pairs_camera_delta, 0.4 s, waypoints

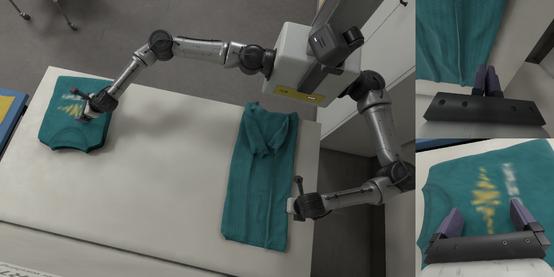R -555 -130 1153, -81 11 57, 11 -93 34, 92. L 333 276 1015, -4 33 94, 98 17 -2, 6. Base. Camera 1138, 3 -34 -94

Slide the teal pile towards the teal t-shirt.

R: position x=+17 y=+5 z=+6 rotation rx=+0.0 ry=+0.6 rz=-0.2 | L: position x=+2 y=+0 z=+0 rotation rx=+0.0 ry=+0.1 rz=+0.0 grip=+2 | base forward=+0 left=+0 turn_left=+0.0
